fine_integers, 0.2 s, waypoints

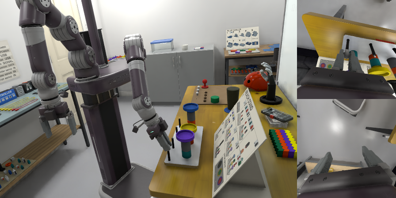R 173 -444 982, 0 -1 -100, 78 62 0, 94. L 481 -159 835, 38 13 -92, -34 94 -1, 20. Base. Camera 930 -759 1364, -61 70 -37, 78 61 -13
17294,-44449,98168,13640,28248,-90,9400,48103,-15914,83460,-4795,26928,890,2006,0,0,0

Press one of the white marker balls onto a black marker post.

17418,-44494,98153,13646,28260,-93,9400,48070,-15779,83843,-4810,27000,906,52,2,-8,0
